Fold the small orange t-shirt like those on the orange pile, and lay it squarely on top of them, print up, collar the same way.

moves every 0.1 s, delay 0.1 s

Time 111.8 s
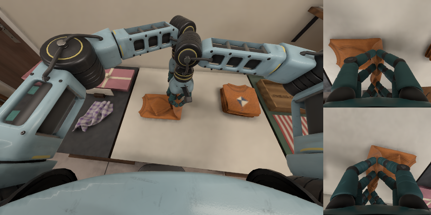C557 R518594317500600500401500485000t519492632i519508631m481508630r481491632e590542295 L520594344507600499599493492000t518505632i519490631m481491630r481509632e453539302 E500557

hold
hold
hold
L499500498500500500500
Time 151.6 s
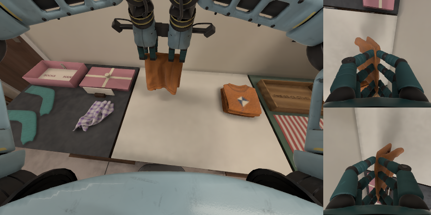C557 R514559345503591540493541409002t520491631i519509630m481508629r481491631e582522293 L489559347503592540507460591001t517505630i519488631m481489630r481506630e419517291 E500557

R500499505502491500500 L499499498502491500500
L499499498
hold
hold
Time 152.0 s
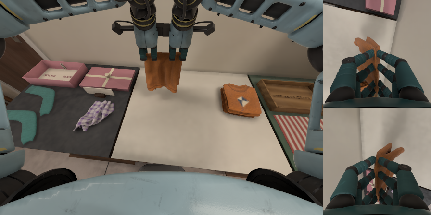C557 R514559346500591542500542409001t520491631i519509630m481508629r481491631e583522293 L489559346500591542500458591000t517505630i519488631m481489630r481506630e420517291 E500557

hold
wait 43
B500498499
B499491497
B497481494
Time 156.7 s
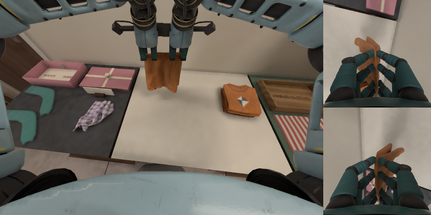C557 R514559346500591542500542409001t520491631i519509630m481508629r481491631e584522293 L489559346500591542500458591001t517505630i519488631m481489630r481506630e422517291 E500557

B494470490
B492460486
B491452483
L502499498501499500500 B490446481
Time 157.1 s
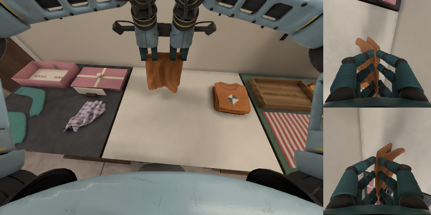C557 R514559346500591542500542409001t520491631i519509630m481508629r481491631e588522291 L490559346500591542500458591001t517505630i519488631m481489630r481506630e425516291 E500557

B489441479
B489437478
B488436478
B488437478
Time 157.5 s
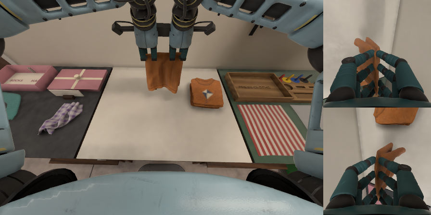C557 R514559346500591542500542409002t520491631i519509630m481508629r481491631e587522291 L489559346500591542499458591001t517505630i519488631m481489630r481506630e424516291 E500557

B489439478
B490443480
L498500500 B491449482
B492457485
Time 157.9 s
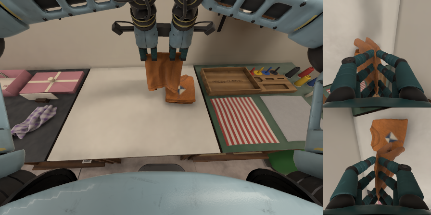C557 R514559346499591542500542409002t520491631i519509630m481508629r481491631e585522292 L489559346499591542499458591001t517505630i519488631m481489630r481506630e422516291 E500557

B494466488
B496476492
B498487495
hold
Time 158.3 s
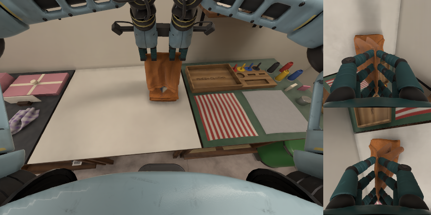C557 R513559346499591542500542409002t520491631i519509630m481508629r481491631e582522293 L488559347499591542499458591001t517505630i519488631m481489630r481506630e419517291 E500557

hold
hold
hold
R502499498501500500500
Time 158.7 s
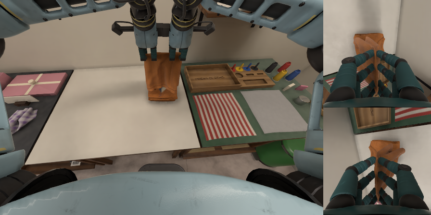C557 R514559346500591542500542409002t520491631i519509630m481508629r481491631e583522293 L489559346500591542499458591001t517505630i519488631m481489630r481506630e421516291 E500557

hold
hold
R499500499
hold
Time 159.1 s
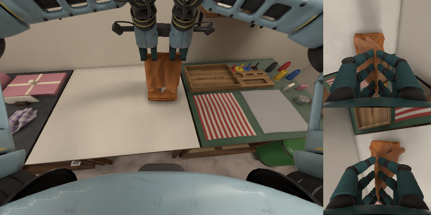C557 R514559346500590543500543410002t520491631i519509630m481508629r481491631e583522293 L489559346499591542499458591001t517505630i519488631m481489630r481506630e420516291 E500557

hold
hold
hold
hold
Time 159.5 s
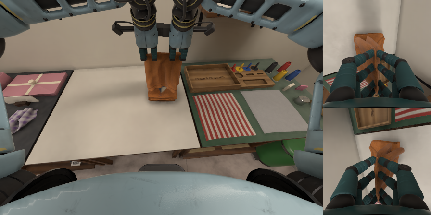C557 R514559346500590543500543410002t520491631i519509630m481508629r481491631e583522293 L489559346499591542499458591001t517505630i519488631m481489630r481506630e420516291 E500557

hold
hold
hold
hold
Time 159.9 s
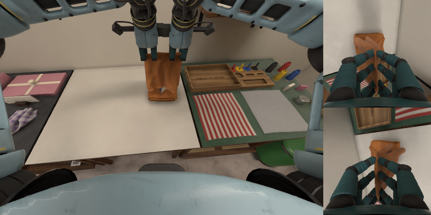C557 R514559346500590543500543410002t520491631i519509630m481508629r481491631e583522293 L489559346500591542499458591001t517505630i519488631m481489630r481506630e420516291 E500557

hold
hold
hold
hold
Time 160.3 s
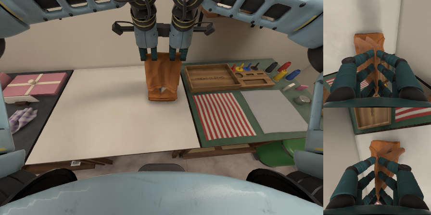C557 R514559346500590543500543410002t520491631i519509630m481508629r481491631e583522293 L489559346500591542499458591001t517505630i519488631m481489630r481506630e420516291 E500557

hold
R499499502 L499500501501500500500
R499499505501500500500 L497500504501501500500
R498499508 L496500508502501500500
R497500510502500500500 L495500510
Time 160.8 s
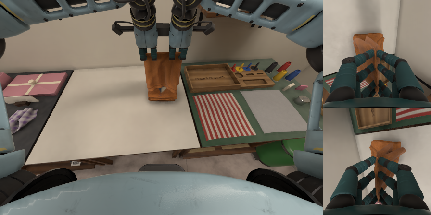C557 R513559348500590543500543410002t520491631i519509630m481508629r481491631e582522293 L488559348500590543500457590001t517505630i519488631m481489630r481506630e420517291 E500557

R496500511503500500500 L495500511503500500500
R495500512 L495500512
R495500513504500500500 L495499513504500500500
R495500515504499500500 L495500514
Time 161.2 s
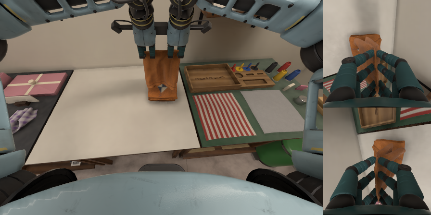C557 R512560352500589545500545411002t520491631i519509630m481508629r481491631e580523294 L487560352500589545500455589001t517505630i519488631m481489630r481506630e420518291 E500557

R495500516504499500500 L495500516504499500500
R495500517504499500500 L495500517504499500500
R495500518504500500500 L495500518504499500500
R496500519504500500500 L495500519505500500500
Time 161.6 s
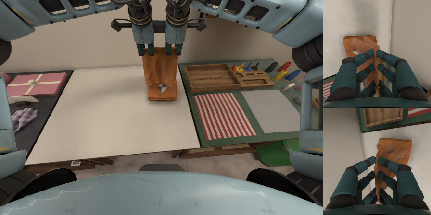C557 R510560358500587549501549413001t520491631i519509630m481508629r481491631e577524295 L485560358499587549499451587001t517505630i519488631m481489630r481506630e420519292 E500557

R496501520505500500500 L495501519505500500500
R496501520505500500500 L496501520505500500500
R497501521505500500500 L497501521505500500500
R497500522505500500500 L497500522505500500500
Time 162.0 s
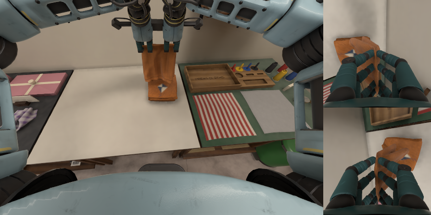C557 R509560365500585552501552415001t520491632i519509630m481508629r481491632e574525297 L484560365499585553500447585001t517505630i519488630m481489630r481506630e421520293 E500557

R498501522505500500500 L497500522505500499500
R498501522505500500500 L497501522505500499500
R498501523505500500500m500460466r500545460 L497501523505500500500
R498501523505499500500 L498501524505500500500
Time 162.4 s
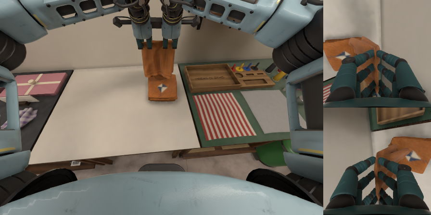C557 R508561373500583556500556417001t520491632i519509630m481508629r481491632e570526298 L483561373500582557499443582001t517505630i519488630m481489630r481506630e423522295 E500557

R499501524506499500500 L498501524505500500500
R499502523506500501500 L499502524505500500500
R499502523506500501500 L499502523505500500500
R499502523505500500500 L499502523506500500500
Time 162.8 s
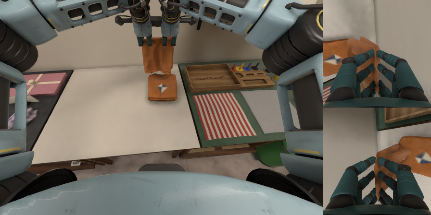C557 R508561381500579561500561421001t520491632i519509630m481508629r481491632e566528299 L483561381499580560500440580000t518505630i519488630m481489630r481506630e426524296 E500557

R500503522505500500500 L499502522506500500500
R500503522505500500500 L500503521505500500500
R501504522505500500500 L501504521505500500500
R503505522505500500500 L503505522505500500500
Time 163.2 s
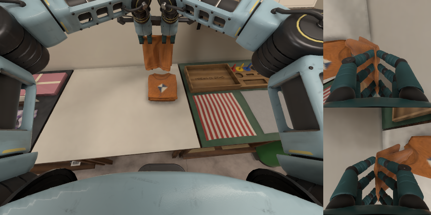C557 R507562389500577564500564423001t520491632i519508630m481508629r481491632e562530300 L483562389499577564500436577000t518505630i519488630m481489630r481506630e430526298 E500557

R504507522505500500500 L504507522505500500500
R506508521505500500500 L505508521505500499500
R506509517 L505509518505500500500
R507510514504500500500t499534476 L506510514
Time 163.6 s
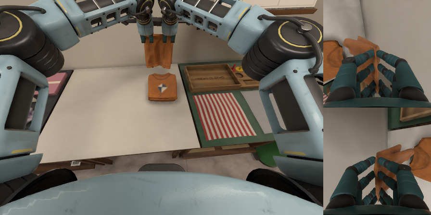C557 R509565396500574567501567426001t520491632i519508630m481507629r481491632e559533301 L484565396499574568500432574000t518505630i519488630m481489630r481506630e435529300 E500557

R507510509 L507510509504500500500
R507511505503500500500 L506511505
R506512502 L506511503
R506512501502500500500i500459465 L506512501
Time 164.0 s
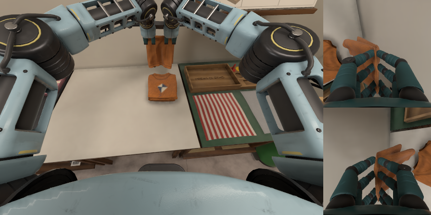C557 R511569399500572569500569428001t520491632i519508629m481507629r481491632e559535301 L486569399499572570500430572000t518505630i519489630m481489630r481506630e438532301 E500557

R506512501 L505512500502500500500
R505512500 L505512500
R505512500501500500500 L504511499
R504510499 L504510499
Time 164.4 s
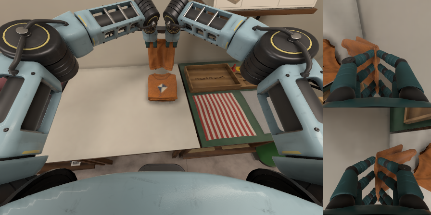C557 R512573400500571570500570429001t520491632i519508629m481507629r481491632e561537302 L487573400499571571500429571000t518505630i519489630m481489630r481506630e439534301 E500557

R503507499 L503507499
hold
hold
hold
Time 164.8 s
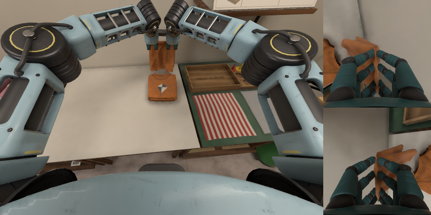C557 R513575400500571571501571429001t520491632i519508629m481507629r481491632e562538302 L488575400499571571500429571000t518505630i519489630m481489630r481506630e439535301 E500557

R500499498 L499499498
hold
hold
hold
hold
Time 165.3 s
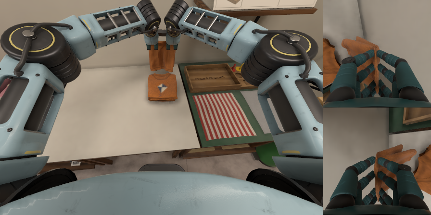C557 R513575400500571571501571429001t520491632i519508629m481507629r481491632e562538302 L488575400499571571500429571000t518505630i519489630m481489630r481506630e439535301 E500557

R501499498
hold
hold
R501499498
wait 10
R500501497 L500502497
R500504496 L500504496
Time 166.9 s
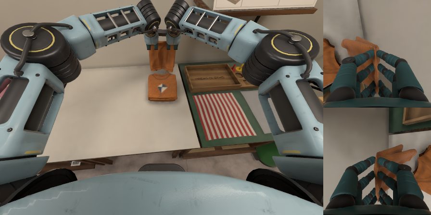C557 R513575400500571571501571429001t520491632i519508629m481507629r481491632e563537302 L488575400499571571500429571000t518505630i519489630m481489630r481506630e439535301 E500557

R500507495 L500507495
R501508494 L499508494
R501509493 L499509492
R501509492 L499509491
